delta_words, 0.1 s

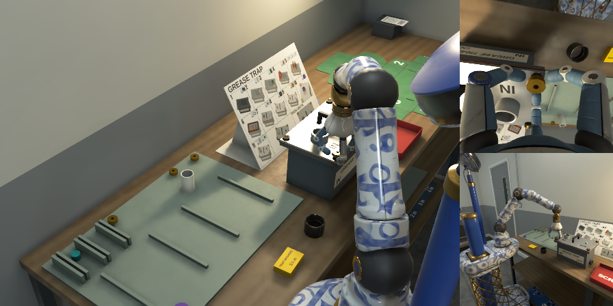R 296 879 1193, 0 100 0, -86 0 -51, 38, tips 0 -27 133, 23 13 132, -23 13 133. Base. Camera 1057, 0 59 81, 100 1 0

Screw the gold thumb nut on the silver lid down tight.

R right 0 tipaway 0 close 1t500502500i499499501m502499500 B500500500
